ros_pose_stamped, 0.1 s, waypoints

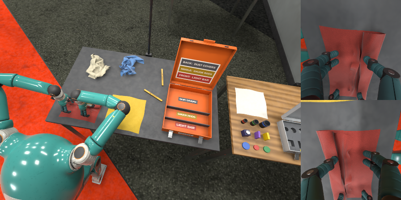R 417 -74 37, 0 -1 -100, -100 -1 0, 61, tips 0 -40 145, 12 37 147, -12 37 147. L 417 71 37, 1 -1 -100, 100 2 1, 60, tips 0 40 145, 12 -38 147, -12 -38 146. Base. Camera 38 -569 1124, 46 5 -89, 19 -98 5
right_pose: {position: {x: 0.4165, y: -0.0739, z: 0.0371}, orientation: {x: 0.709, y: -0.705, z: 0.004, w: 0.001}}
right_gripper: {position: 0.0606}
right_thumb: {thumb_x: 0.0000, thumb_y: -0.0403, thumb_z: 0.1453}
right_index: {index_x: 0.0115, index_y: 0.0373, index_z: 0.1469}
right_middle: {middle_x: -0.0115, middle_y: 0.0374, middle_z: 0.1469}
left_pose: {position: {x: 0.4168, y: 0.0707, z: 0.0372}, orientation: {x: 0.701, y: 0.713, z: -0.001, w: 0.005}}
left_gripper: {position: 0.0602}
left_thumb: {thumb_x: 0.0000, thumb_y: 0.0396, thumb_z: 0.1454}
left_index: {index_x: 0.0115, index_y: -0.0378, index_z: 0.1465}
left_middle: {middle_x: -0.0115, middle_y: -0.0375, middle_z: 0.1463}
base: {forward: 0.0000, left: 0.0000, turn_left: 0.000}

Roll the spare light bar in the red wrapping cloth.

right_pose: {position: {x: 0.4133, y: -0.0743, z: 0.0353}, orientation: {x: 0.709, y: -0.705, z: 0.002, w: 0.006}}
right_gripper: {position: 0.0600}
right_thumb: {thumb_x: 0.0000, thumb_y: -0.0394, thumb_z: 0.1454}
right_index: {index_x: 0.0115, index_y: 0.0377, index_z: 0.1469}
right_middle: {middle_x: -0.0115, middle_y: 0.0378, middle_z: 0.1470}
left_pose: {position: {x: 0.4147, y: 0.0711, z: 0.0358}, orientation: {x: 0.698, y: 0.716, z: 0.001, w: 0.005}}
left_gripper: {position: 0.0598}
left_thumb: {thumb_x: 0.0000, thumb_y: 0.0391, thumb_z: 0.1455}
left_index: {index_x: 0.0115, index_y: -0.0377, index_z: 0.1465}
left_middle: {middle_x: -0.0115, middle_y: -0.0379, middle_z: 0.1464}
base: {forward: 0.0001, left: 0.0002, turn_left: 0.000}
